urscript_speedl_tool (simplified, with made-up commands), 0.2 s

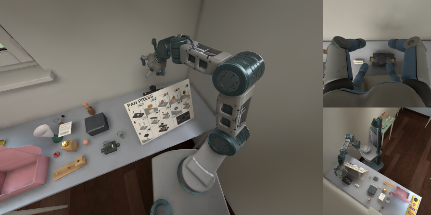R -65 450 618, -36 78 51, 81 54 -25, 80, tips 0 -50 157, 49 0 158, 0 49 158, -49 0 158. Base. Head -6 54. Camera 1554, 0 81 58, 100 0 0

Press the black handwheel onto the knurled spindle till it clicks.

speedl(in_tool([0.017, -0.026, -0.040, 0.31, 0.16, -0.03]), a=5)
rq_move(127)
set_thumb([0.000, 0.000, 0.000])
set_index([0.000, 0.000, 0.000])
set_middle([0.000, 0.000, 0.000])
set_ring([0.000, 0.000, 0.000])
set_base([0.000, 0.000, 0.00])
set_head([0.00, 0.00])
